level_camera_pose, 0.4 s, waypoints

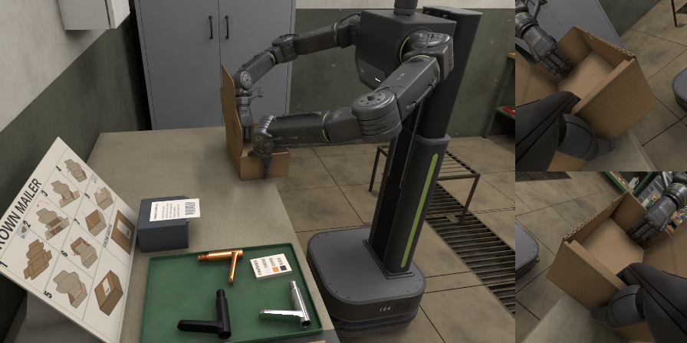R -28 571 1223, -3 99 16, 20 16 -97, 5, tips 13 38 104, 16 55 107, 4 55 105, -12 56 104, -24 81 90. L 30 583 981, 4 100 -7, 23 -8 -97, 5, tips 14 -30 105, 17 -47 104, 4 -47 104, -10 -49 102, -24 -46 92. Base. Camera 1398, 1 51 86, 100 -2 0
R493643556497599516520516403005t500500500i500500500m500500500r500500500l500500500 L508646495504600493523492403005t500500500i500500500m500500500r500500500l500500500 B500500500

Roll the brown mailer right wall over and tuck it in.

R493646555502600509521508403000t503522488i500495499m500487494r500496499l500501500 L508649495507600494522492403000t500484494i500504499m500502500l501503499
